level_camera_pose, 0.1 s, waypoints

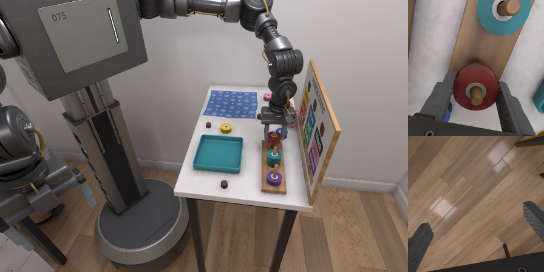R -298 403 258, 0 100 0, 68 0 73, 110. L 230 596 707, 0 100 0, -99 0 10, 48. Base. Camera 1451, -4 63 77, 100 6 0
R426601315500600500568500573110 L557649427500600500401500510048 B500500500

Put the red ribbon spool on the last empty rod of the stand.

R425601315 L558651427500600500401500510044
